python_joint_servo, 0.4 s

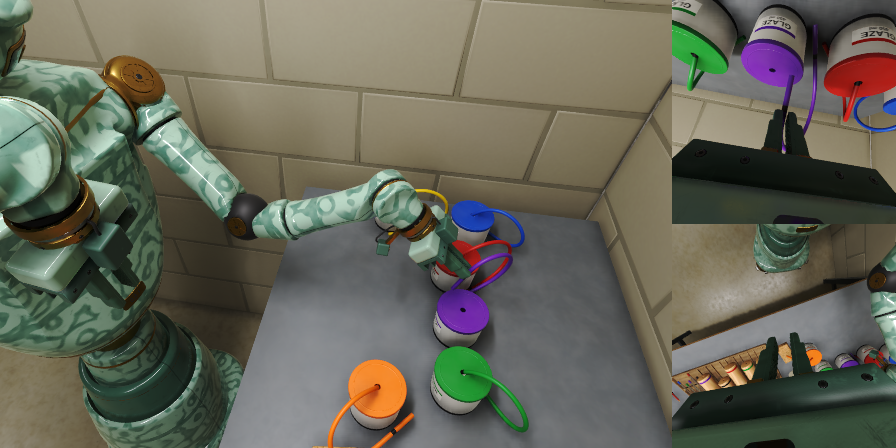R joints 133 38 -92 115 -89 111 -143, 344 -115 398, 0 9 -100, -10 99 9, 18. L joints 52 -10 16 73 144 81 149, 719 259 163, 74 4 -67, -8 100 -2, 6. Torso joints 365. Camera 677 -288 805, -25 64 -73, 93 37 0
right.servo_j([2.327, 0.658, -1.601, 2.005, -1.551, 1.942, -2.500])
right.gripper.move(0.018)
left.servo_j([0.909, -0.172, 0.280, 1.275, 2.520, 1.421, 2.594])
left.gripper.move(0.006)
torso.move(0.365)

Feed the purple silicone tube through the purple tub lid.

right.servo_j([2.326, 0.658, -1.602, 2.005, -1.551, 1.941, -2.501])
left.servo_j([0.951, -0.192, 0.284, 1.178, 2.510, 1.342, 2.645])
left.gripper.move(0.000)
